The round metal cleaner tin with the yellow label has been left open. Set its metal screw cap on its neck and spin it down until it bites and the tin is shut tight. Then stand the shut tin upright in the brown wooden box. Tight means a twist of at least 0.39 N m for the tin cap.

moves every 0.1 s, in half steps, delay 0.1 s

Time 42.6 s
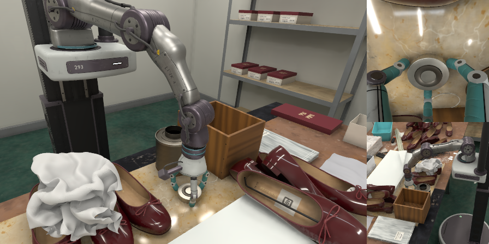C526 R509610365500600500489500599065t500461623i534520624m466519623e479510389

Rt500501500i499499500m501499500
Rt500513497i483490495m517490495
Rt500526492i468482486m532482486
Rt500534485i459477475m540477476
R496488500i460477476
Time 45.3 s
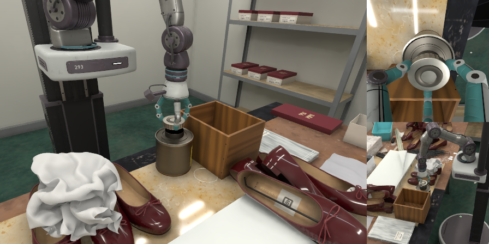C526 R498573398500600500482500598058t500466622i532518623m469518623e477463408

R501510502m539480477
R500510500m540480477
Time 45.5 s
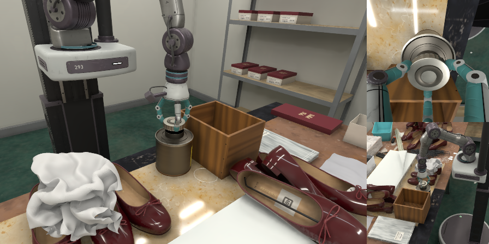C526 R498574399500600500482500598058t500466622i532518623m469518623e477464408

R500512500i459478476m540480477
R498512501i459478476m540480478
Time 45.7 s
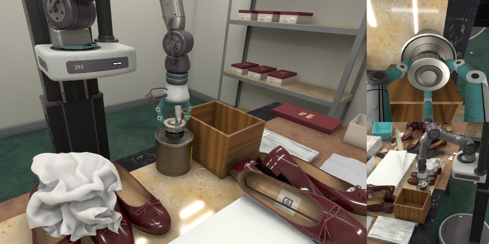C526 R498575399500600500482500598058t500466622i532518623m469518622e478465408

R498512501i459478476m540480478
R498510501i459478476m540480478
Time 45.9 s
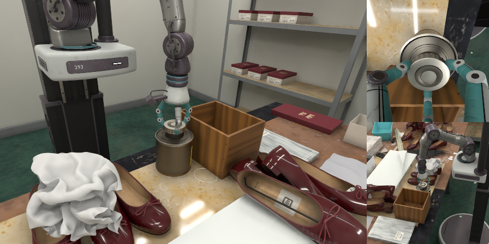C526 R498577399499600500482500598058t500466622i532518623m469518623e479466408

R497510499i459478476m540480478
R497510499i459478476m540480478
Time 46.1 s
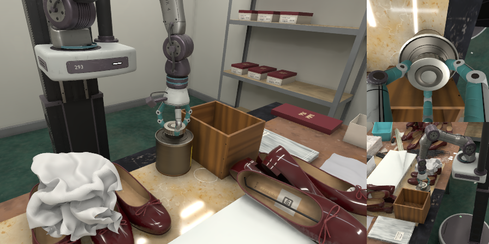C526 R498578399500600500482500598058t500466622i532518623m469518623e479467408

R497512499i459478476m540480478
R498512501i459478476m540480478
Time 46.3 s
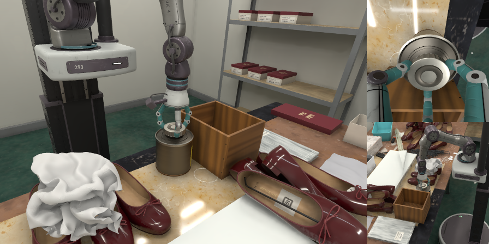C526 R498579399500600500482500598058t500466622i532518623m469518623e480468407

R498512501i459478476m540480477
R497498499i459478476m540480478
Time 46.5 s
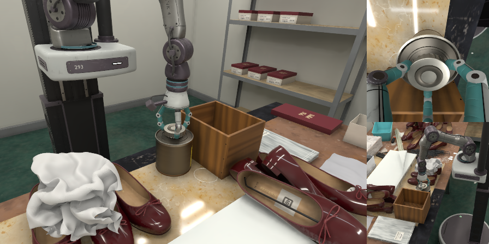C526 R498580399500600500482500598058t500465622i532518623m469518622e480469407

R497498499i459478476m540481478
Ri459478476m540481477
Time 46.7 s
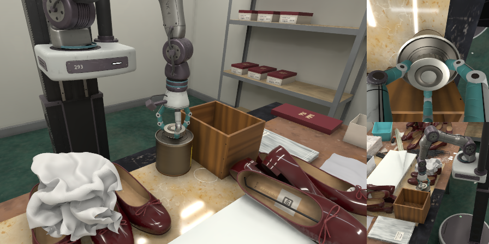C526 R498580399500600500482500598058t500466622i532518623m469518623e480469407

Ri460478477m540481478
Ri460478477m540481478
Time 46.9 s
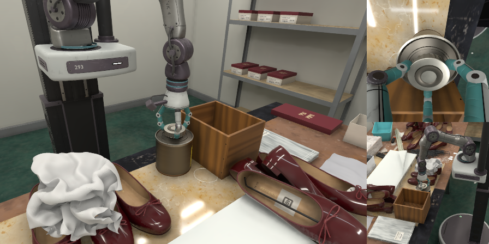C526 R498580399500600500482500598058t500466622i532518623m469518622e480469407

Ri459478476m540481477
R498500501500502500500t500531487i459478476m540481477
R497504499500524500500i459478476m540481477
R497510499500552500500i459478476m540481478
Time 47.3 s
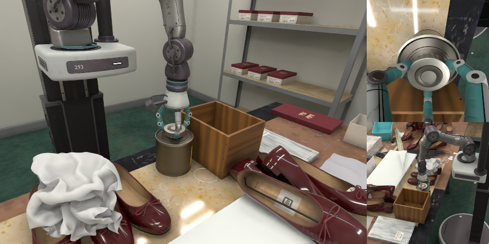C526 R498580399500600500483500598058t500465622i532518623m469518622e480469407

R497512499500582500500i459478476m540481477
R497514499500602500500i459478476m540481478
